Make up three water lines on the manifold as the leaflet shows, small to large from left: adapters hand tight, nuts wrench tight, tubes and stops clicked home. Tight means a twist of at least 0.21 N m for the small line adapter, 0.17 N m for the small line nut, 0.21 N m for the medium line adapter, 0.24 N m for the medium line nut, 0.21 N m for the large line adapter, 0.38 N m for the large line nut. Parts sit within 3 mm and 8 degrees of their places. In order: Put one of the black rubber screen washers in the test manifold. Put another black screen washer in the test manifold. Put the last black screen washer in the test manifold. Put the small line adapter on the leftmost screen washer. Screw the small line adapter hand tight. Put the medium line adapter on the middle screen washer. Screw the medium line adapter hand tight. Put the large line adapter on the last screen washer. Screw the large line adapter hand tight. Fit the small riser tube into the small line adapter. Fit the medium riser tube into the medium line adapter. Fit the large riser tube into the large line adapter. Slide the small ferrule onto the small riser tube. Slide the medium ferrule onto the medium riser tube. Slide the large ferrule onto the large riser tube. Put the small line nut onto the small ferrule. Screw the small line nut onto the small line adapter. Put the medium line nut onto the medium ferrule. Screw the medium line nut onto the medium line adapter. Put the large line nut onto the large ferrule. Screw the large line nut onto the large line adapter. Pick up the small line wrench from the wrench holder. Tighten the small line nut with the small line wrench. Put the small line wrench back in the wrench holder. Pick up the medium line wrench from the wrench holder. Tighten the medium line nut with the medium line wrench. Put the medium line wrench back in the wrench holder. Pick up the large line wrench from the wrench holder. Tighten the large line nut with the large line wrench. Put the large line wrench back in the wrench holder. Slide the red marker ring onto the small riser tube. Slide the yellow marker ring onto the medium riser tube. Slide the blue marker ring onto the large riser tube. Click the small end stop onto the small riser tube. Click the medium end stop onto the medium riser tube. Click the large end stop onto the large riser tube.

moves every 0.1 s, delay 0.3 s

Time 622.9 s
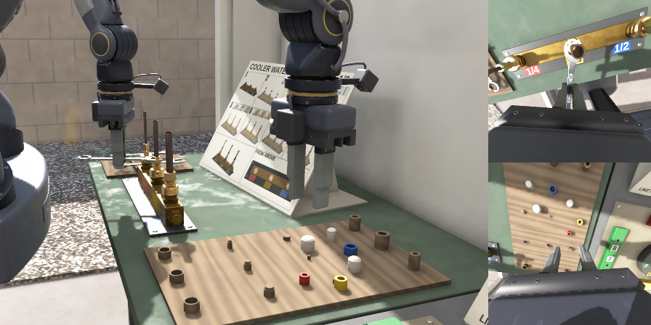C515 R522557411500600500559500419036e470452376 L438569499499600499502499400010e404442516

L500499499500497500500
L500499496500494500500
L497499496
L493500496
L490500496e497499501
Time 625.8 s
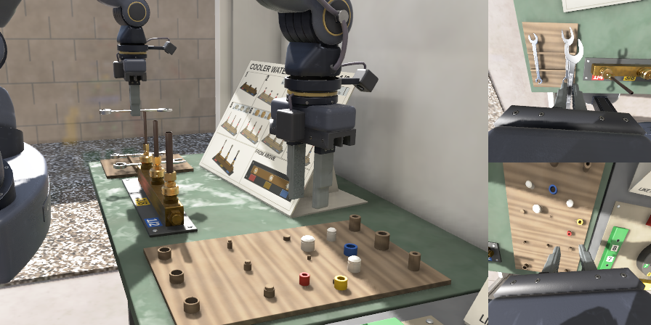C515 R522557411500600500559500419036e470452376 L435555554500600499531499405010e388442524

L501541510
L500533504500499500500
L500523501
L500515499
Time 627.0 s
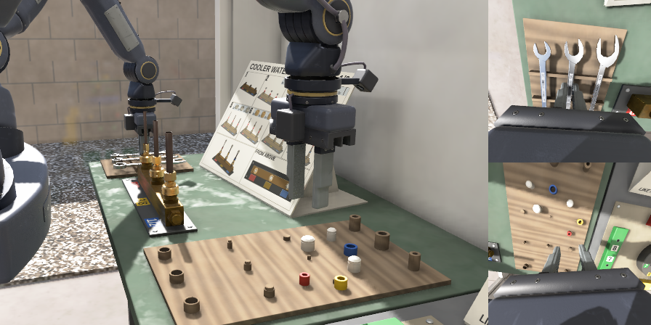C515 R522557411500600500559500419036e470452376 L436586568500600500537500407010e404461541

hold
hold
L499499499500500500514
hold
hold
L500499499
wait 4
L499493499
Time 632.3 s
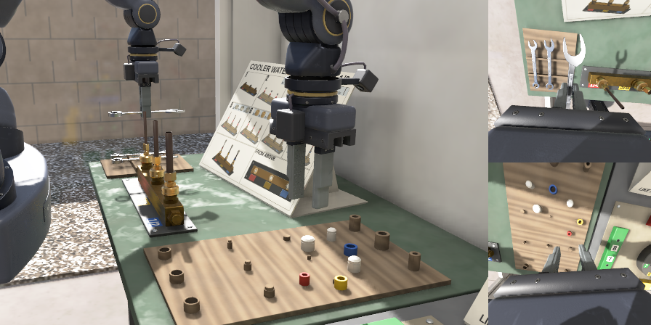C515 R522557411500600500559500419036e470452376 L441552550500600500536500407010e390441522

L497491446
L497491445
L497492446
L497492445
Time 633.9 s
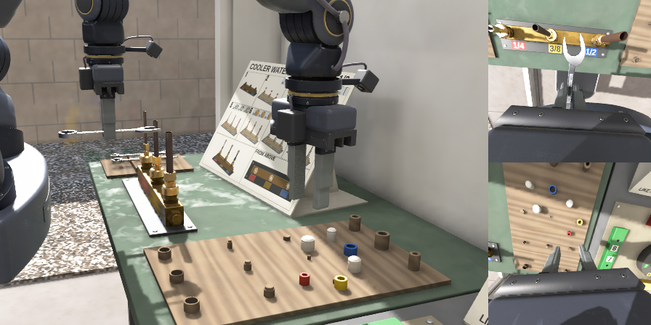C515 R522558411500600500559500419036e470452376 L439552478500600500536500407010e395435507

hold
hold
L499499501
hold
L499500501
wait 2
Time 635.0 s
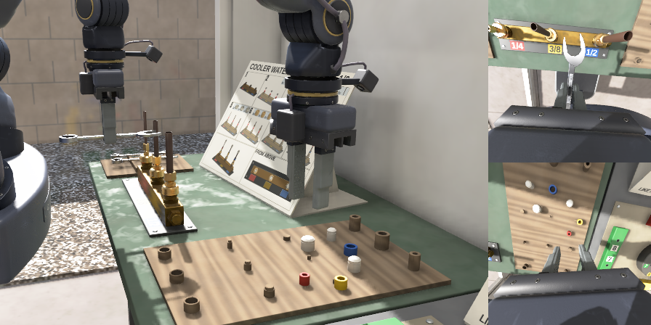C515 R522557411500600500559500419036e470452376 L439553479500600500536500407010e396436507

L500520470
L500521469
L502520472e533510476
L505517479e527510481
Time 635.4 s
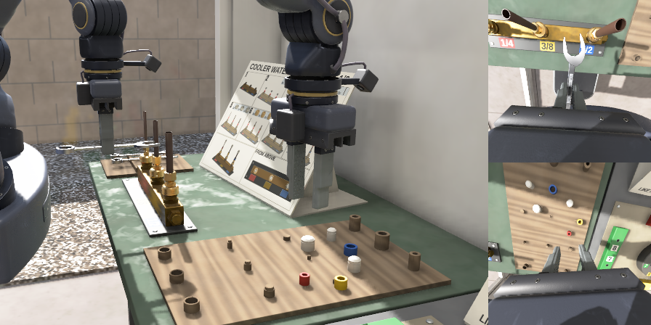C515 R522557411500600500559500419036e470452376 L440558472499600500536500407010e404437503

L508513491
L509508502
L507503506
L504500505
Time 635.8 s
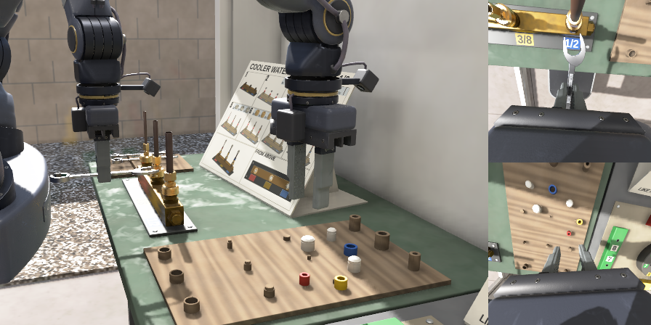C515 R522557411500600500559500419036e470452376 L441567460499600500535500406010e418441492

L502499503
L502499502
hold
L501499499
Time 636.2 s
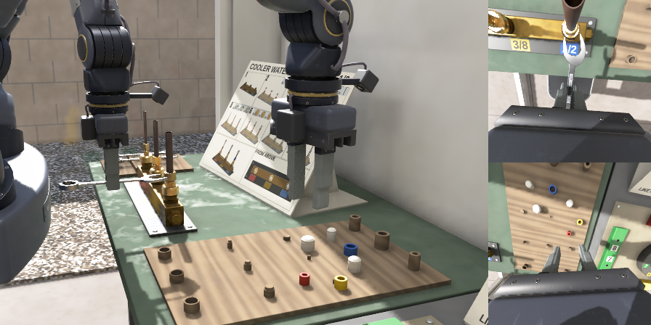C515 R522558411500600500559500419036e470452376 L445569461500600500535500407010e421443492

L502499496500496500500
L504499494500492500500
L504499494500490499500
L505499493500489499500
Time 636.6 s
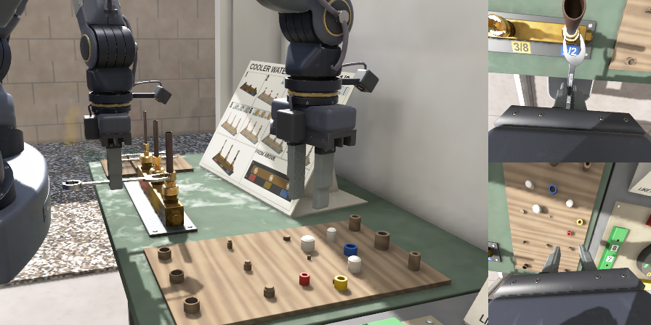C515 R522557411500600500559500419036e470452376 L446569461500600500536500407010e421443493

L504499493500490500500
L504499494500491500500
L503499498
L501499502499498499500
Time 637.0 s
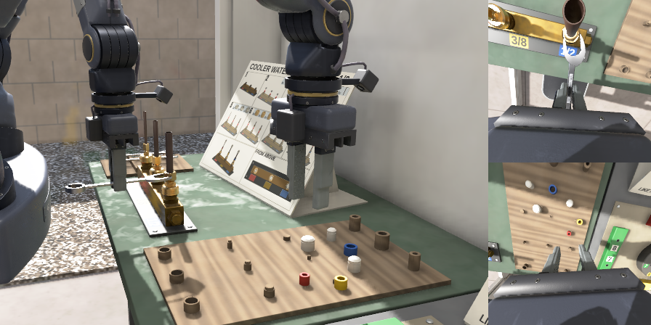C515 R522557411500600500559500419036e470452376 L448569459500600500549500413010e422443489

hold
L499499501500500500500
hold
hold
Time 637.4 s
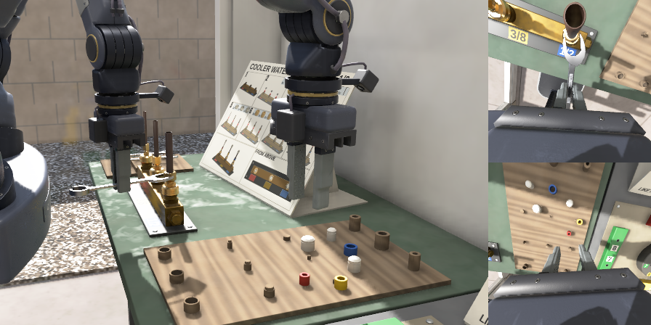C515 R522558411500600500559500419036e470452376 L449569458500600500557500418010e423443488

L501500504
L503500507500501500500
L504499508500502500500
L503499508500502500500
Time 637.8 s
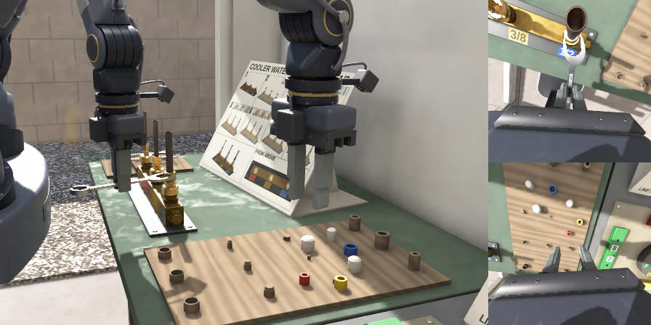C515 R522558411500600500559500419036e470452376 L449569458500600500557500418010e423443488

L500499509500508500500
L496499510500514500500
L494499512501518500500
L495499513501519499500
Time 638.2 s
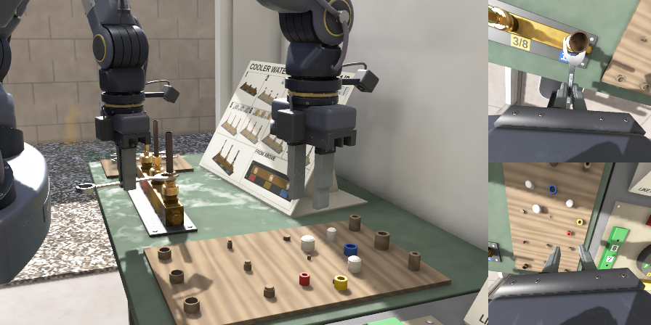C515 R522558411500600500559500419036e470452376 L451569461500600499555500416010e423444491

L496499513500519499500
L497499512500518500500
L497499513501518500500
L498499513501518500500
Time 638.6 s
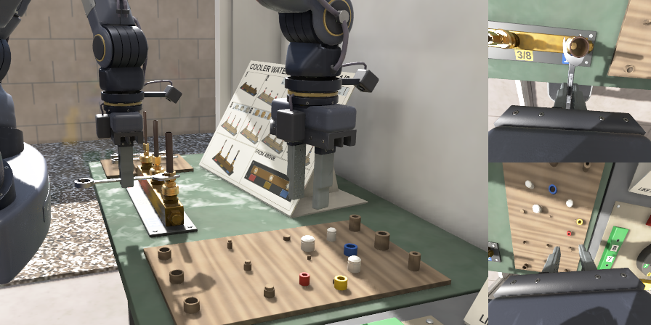C515 R522557411500600500559500419036e470452376 L449569465500600500533500405010e422444496

L499499513501519500500
L500499513501518499500
L500499509500512499500
hold
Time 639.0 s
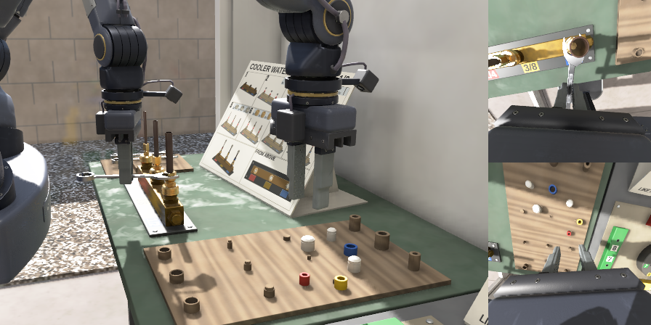C515 R522558411500600500559500419036e470452376 L448569470499600499507499400010e421444502

L500499502501501500500
hold
hold
L500499505500506499500
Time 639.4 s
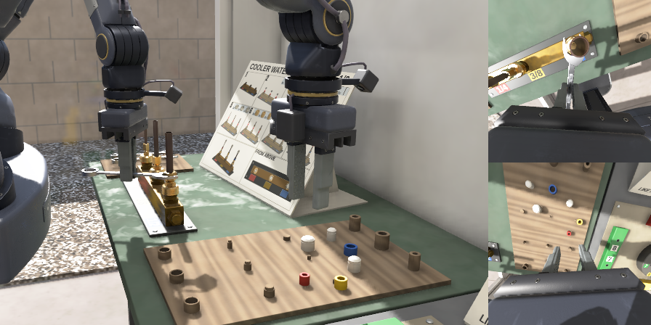C515 R522557411500600500559500419036e470452376 L448569473500600499490499400010e420445505

L501499509500512499500
L502499511500515500500e499504514
L502499510501514500500e499505513
L502499507501509499500e499503507
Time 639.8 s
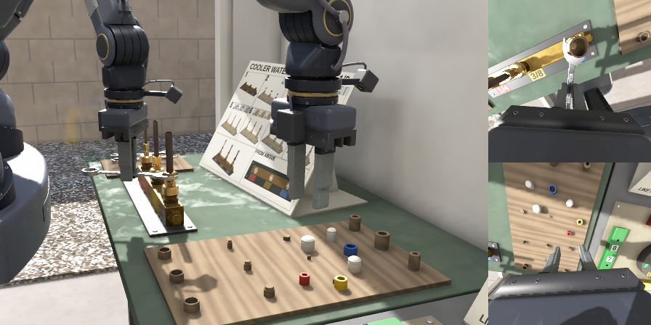C515 R522557411500600500559500419036e470452376 L448569474500600500487499401010e419445506

Le500501502
hold
hold
L499499499500498500500
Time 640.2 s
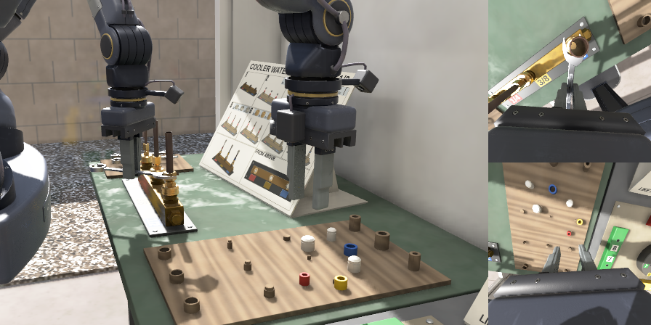C515 R522558411500600500559500419036e470452376 L449569477499600499470499405010e419446511

L498499498500495500500
L496499498500495499500
L493499499
L490499500
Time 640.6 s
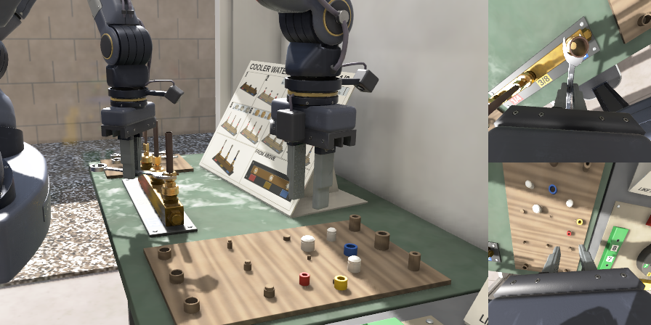C515 R522558411500600500559500419036e470452376 L449569477499600500470500404010e419446511

L490499500
L489499500
L489499500
L488500500
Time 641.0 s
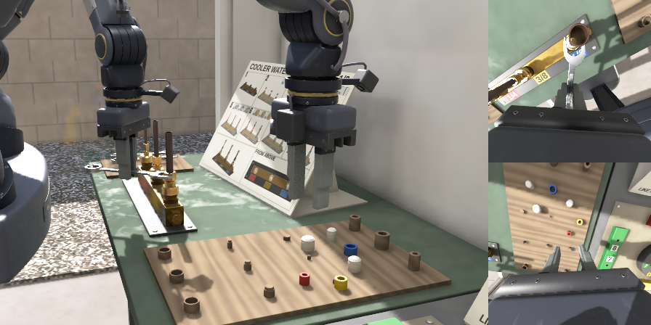C515 R522557411500600500559500419036e470452376 L447569476500600500474500403010e418445509

L487498500
L491490500
L496480500
L499466502
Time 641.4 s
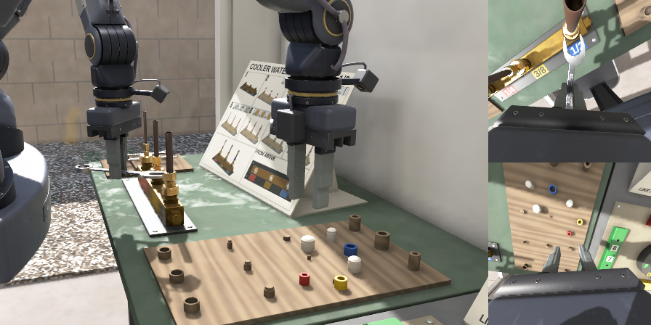C515 R522557411500600500559500419036e470452376 L442569476500600500475500403010e416444509

L500453505500499501500
L500449514500497501500
L499453524500495500500
L500465538500492500500
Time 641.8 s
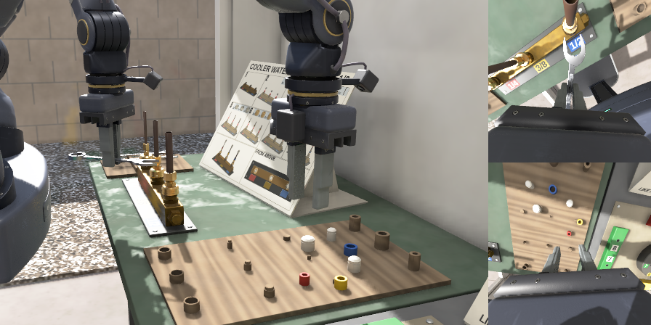C515 R522558411500600500559500419036e470452376 L440561477500600500475500403010e406440511

L501478548500489500500
L501490555500487501500
L500498556501487500500
L500502557501487500500
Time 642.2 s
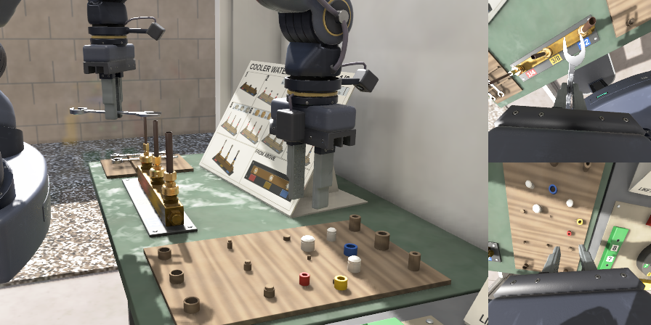C515 R522557411500600500559500419036e470452376 L440542486500600500482500402010e384436512

L500503558501487500500
L500504557501488500500
L501504557501488500500
L501506556501487500500
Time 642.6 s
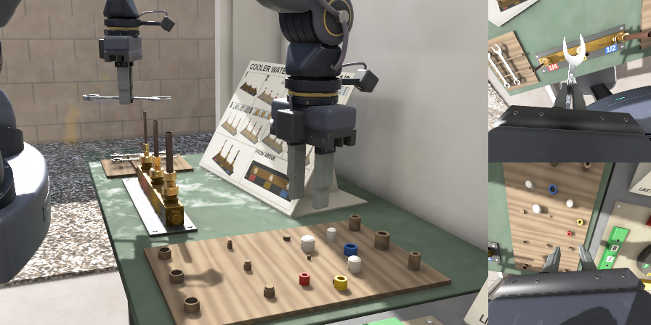C515 R522557411500600500559500419036e470452376 L441540510500600499501499400010e377436513

L501509555501487500500
L500517551501488500500
L500526544501490500500
L500535533501493500500
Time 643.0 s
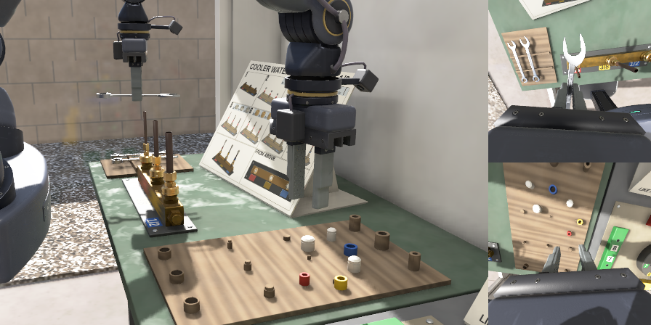C515 R522557411500600500559500419036e470452376 L441542535499600499519499402010e380437517

L500540522501495499500
L500543511
L500544504500499500500
L499546500
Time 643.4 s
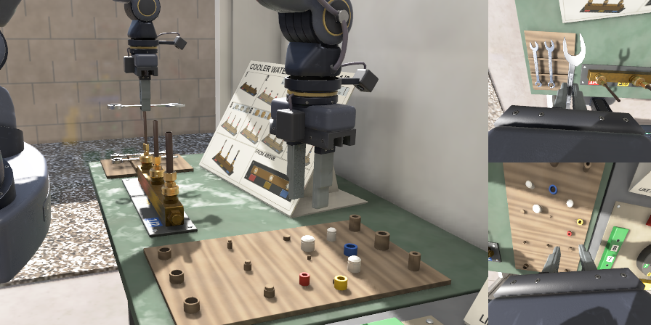C515 R522557411500600500559500419036e470452376 L441552554499600499533500406010e389443525

L500544499
L500534498
L499524499
L499513499
